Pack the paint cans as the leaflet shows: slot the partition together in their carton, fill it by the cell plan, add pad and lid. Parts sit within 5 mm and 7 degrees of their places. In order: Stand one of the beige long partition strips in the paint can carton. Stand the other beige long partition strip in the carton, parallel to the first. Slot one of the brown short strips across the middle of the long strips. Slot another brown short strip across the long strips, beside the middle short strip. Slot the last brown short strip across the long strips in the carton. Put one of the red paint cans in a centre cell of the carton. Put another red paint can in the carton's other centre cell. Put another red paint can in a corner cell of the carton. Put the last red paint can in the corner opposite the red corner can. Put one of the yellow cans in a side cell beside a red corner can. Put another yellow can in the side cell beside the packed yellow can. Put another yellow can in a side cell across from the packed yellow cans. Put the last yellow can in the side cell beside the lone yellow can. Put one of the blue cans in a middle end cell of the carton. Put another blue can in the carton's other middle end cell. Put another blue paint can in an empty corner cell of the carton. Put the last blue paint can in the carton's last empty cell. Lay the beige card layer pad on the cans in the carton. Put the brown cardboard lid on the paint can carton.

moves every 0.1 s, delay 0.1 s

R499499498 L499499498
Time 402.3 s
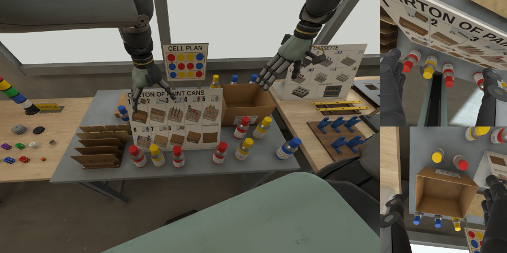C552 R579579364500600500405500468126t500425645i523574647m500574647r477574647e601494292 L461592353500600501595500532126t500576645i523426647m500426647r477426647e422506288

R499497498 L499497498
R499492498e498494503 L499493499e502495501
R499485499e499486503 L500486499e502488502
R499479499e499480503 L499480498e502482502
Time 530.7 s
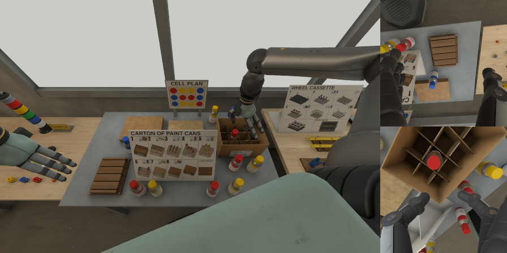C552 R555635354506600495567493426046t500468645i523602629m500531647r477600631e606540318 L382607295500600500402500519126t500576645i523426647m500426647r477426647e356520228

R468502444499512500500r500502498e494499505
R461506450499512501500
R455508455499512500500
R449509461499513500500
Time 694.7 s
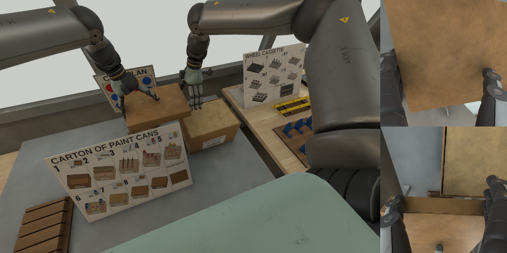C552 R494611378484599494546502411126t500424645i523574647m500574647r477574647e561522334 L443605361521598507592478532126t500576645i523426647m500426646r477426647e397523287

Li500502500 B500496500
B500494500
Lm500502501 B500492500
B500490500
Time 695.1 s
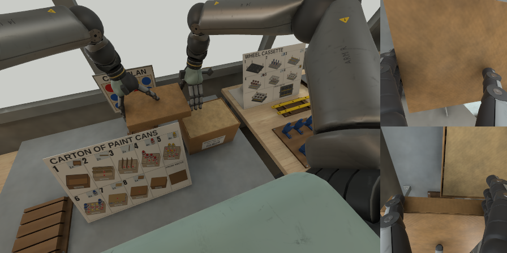C552 R494610378484599494546502411126t500424645i523574647m500574647r477574647e562522334 L443605361521598507592478532126t500576645i523426646m500426647r477426646e398523288

B500490500
B500491500
Lr500502502 B500492500
Li500502501 B500493500
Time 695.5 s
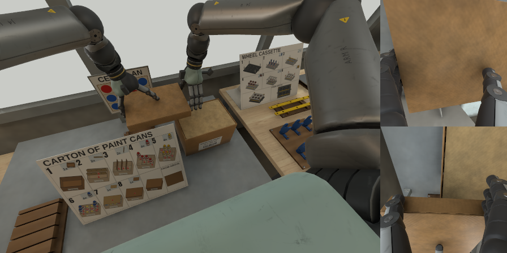C552 R494611378484599494546502411126t500424645i523574647m500574647r477574647e561522334 L443605361520598507592478532126t500576645i523426646m500426647r477426646e397523287

B500494500
Lm500503501 B500496500
hold
Lr500503501
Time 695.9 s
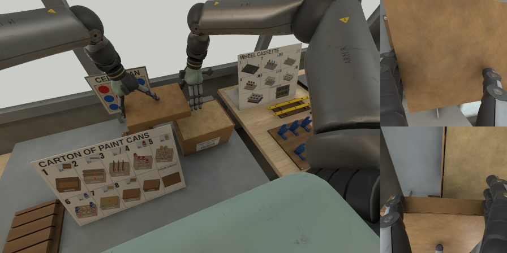C552 R494611378484599494546502411126t500424645i523574647m500574647r477574647e561522334 L443605361521598507592478532126t500576645i523426646m500426647r477426647e397523287

Li500502501
hold
hold
hold
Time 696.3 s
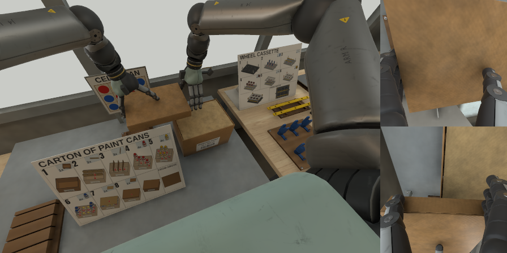C552 R494610378484599494546502411126t500424645i523574647m500574647r477574647e562522334 L443605361521598507592478532126t500576645i523426647m500426647r477426647e398523288

R511499500 L513499501i500502501
R524499503 L526500504
R536499506 L539500506
R544500508 L547500507m500502501r500503500
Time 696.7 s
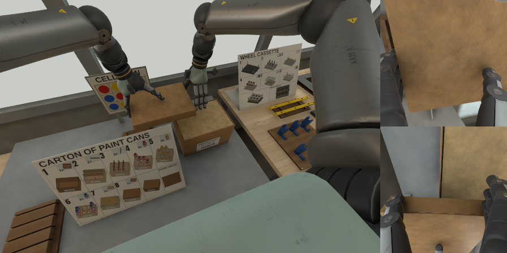C552 R501611379484599494546502411126t500424645i523574647m500574647r477574647e566522333 L450605362521598507592478532126t500576645i523426647m500426647r477426647e401524289

R548501507 L551500506500499500500
R549501503500499500500 L551501503
R549501498 L551502498r500502501
R547501492501499500500e533501486 L550502492
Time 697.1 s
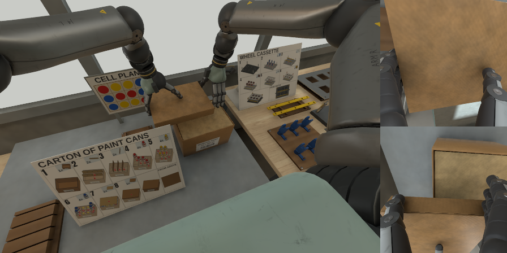C552 R522612381484598493546502411126t500425645i523574647m500574647r477574647e578523329 L471606364520598507592479533126t500576645i523426647m500426647r477427646e415525295

R544502485 L546502485
R540503481500499500500 L542503480501500500500
R532503482 L533503482
R523501485 L524502486r500502501
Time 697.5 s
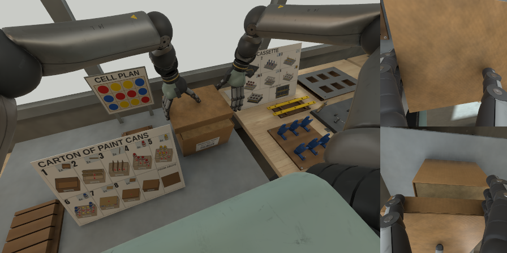C552 R540613376484598494547502412126t500425645i523574647m500574647r477574647e593525322 L489608358520598507592479533126t500576645i523426647m500426647r477426647e424526297

R511500491 L513501492
L504499496m500502500
hold
Lr500502501
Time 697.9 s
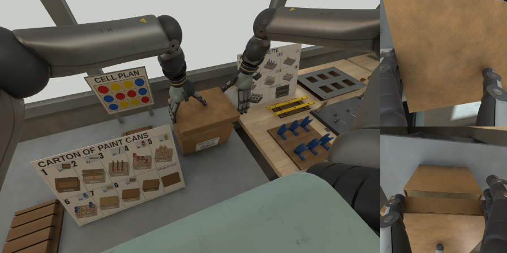C552 R545614373484598494547502412126t500425645i523574647m500574647r477574647e599526319 L494608356520598507592479533126t500576645i523426647m500426647r477426647e427527298

hold
hold
R499504499498500501500t500499500 L501504501497500500500
R500510499496500501500 L501509503495500501500
R500513500496500501500 L501511503496501501500i500502501m500502501
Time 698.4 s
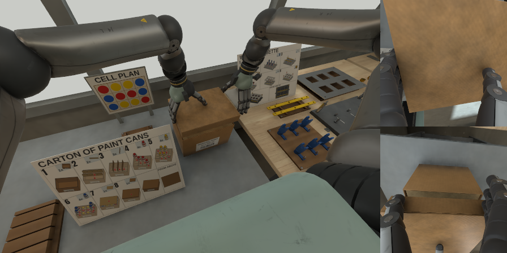C552 R545615373483598492547501412126t500424645i523574647m500574647r477574647e598526319 L494609356520598505592480534126t500576645i523426647m500426646r477426647e428527299

R499513500496500501500 L501510501497501500500
R498510498 L499507498
R497507496 L498505495
R497504494t500500501 L498504494502500500500
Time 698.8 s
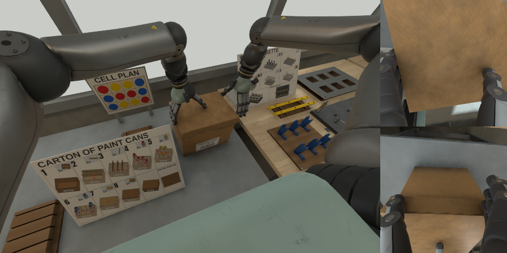C552 R545620373482598487546497411126t500424645i523574647m500574647r477574647e596529321 L494614356519598500592482534126t500576645i523426647m500426646r477426647e432530299

R497503493501500500500 L498505494503500499500
R497503494504500499500t500501500 L498507496504500499500
R497504496505500499500r500501500 L499509497504500499500
R498508498504500499500 L500513498503500499500
